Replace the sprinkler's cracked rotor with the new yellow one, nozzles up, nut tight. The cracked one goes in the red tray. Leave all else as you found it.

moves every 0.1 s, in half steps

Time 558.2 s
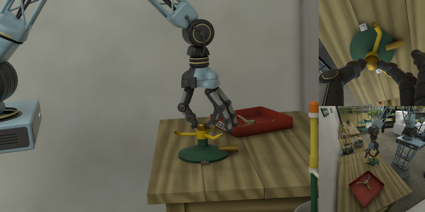C512 R529585583499600501587501451024t500475675i530595676m500522677r470595676e447437565

R500502497497596500500
R500500497497596500500
R500500497500596500500
R500500497500596500500
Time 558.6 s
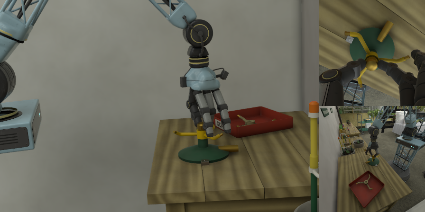C512 R529585583500600501533501406024t500475675i530595676m500522677r470595676e446437573

R499500499499596501500e496502534
R499502499499596501500m500479492
R499500499499596499500
R500500500497596500500
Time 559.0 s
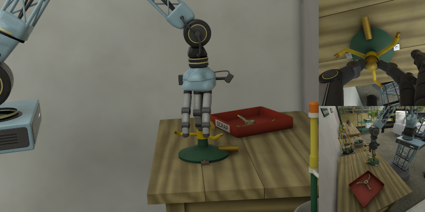C512 R529585583501600501463501407024t500475675i530595676m500522677r470595676e445437581

R500500500499596501500
R500500500500596500500
R500500500500596500500
R500500500499596501500e497508538
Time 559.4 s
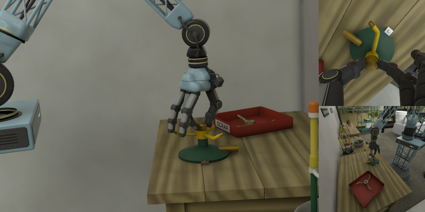C512 R529585583501600501411501455024t500475675i530595676m500522677r470595676e444438590

R501500499499592501500
R501500499497564500500
hold
R501500499500504500500
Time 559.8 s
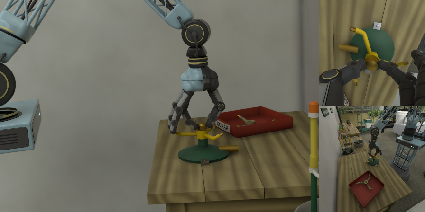C512 R529585583500600500400500491024t500475675i530595676m500522678r470595676e444440596

hold
Rt500512496m500481493
R501500499500496500500t500505499m500492498
Rt500499500m500500501
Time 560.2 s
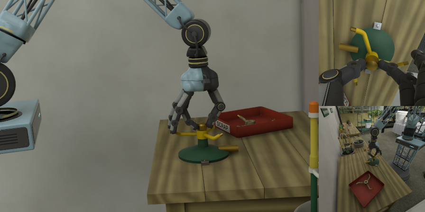C512 R529585583501600500400501490025t500475675i530595676m500523678r470595676e444440596

R500500500500496500500m500501500
R500502500500494500500t500499500
R500500500500492500500t500499500m500500499
R500500500500490500500t500498500m500501500
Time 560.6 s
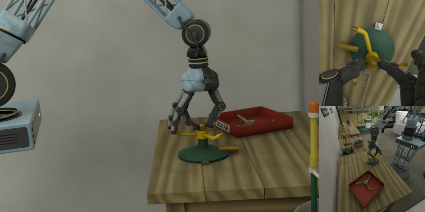C512 R529585583501600500401501486028t500474675i530595676m500525678r470595676e444440595

R500500500500462500500t500494500i500507497m500505500r500507497
R500500500500426500500t500494500i500516491m500506499r500516491
R500500500500408500500i500517490m500504500r500517491
R500500500500404500500i500516490r500516490
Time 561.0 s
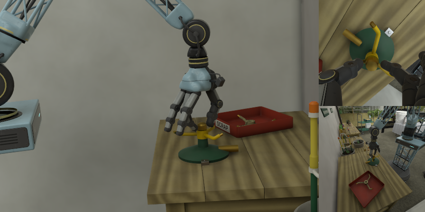C512 R529585583500600500422500437039t500468675i530610668m500530678r470611668e444438590

R500500500501404499500i500512491r500514490
R500500500503404500500i500510492r500511491
R499498499501404501500i500508494
R500500500500404500500r500504497
